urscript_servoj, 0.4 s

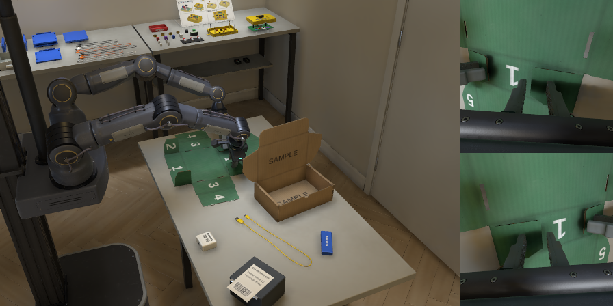R joints 0 78 -1 42 6 60 -2, 666 -84 33, 0 42 -91, 2 91 42, 30. L joints 2 82 17 37 -13 62 6, 668 42 32, -1 -42 -91, 2 91 -42, 30. Torso joints 563. Base. Camera 194 -1553 1085, 25 80 -55, 95 -31 -2
servoj([0.0012, 1.3544, -0.0160, 0.7286, 0.1133, 1.0553, -0.0423]) # right
rq_move(185) # right
servoj([0.0304, 1.4273, 0.2907, 0.6501, -0.2314, 1.0886, 0.1056]) # left
rq_move(186) # left
set_torso([0.563])
set_base([0.000, 0.000, 0.0000])

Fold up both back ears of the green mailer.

servoj([-0.0505, 1.2879, -0.0608, 0.7652, 0.0777, 1.0792, 0.0133]) # right
servoj([-0.0153, 1.3594, 0.2466, 0.6808, -0.2589, 1.1262, 0.1646]) # left
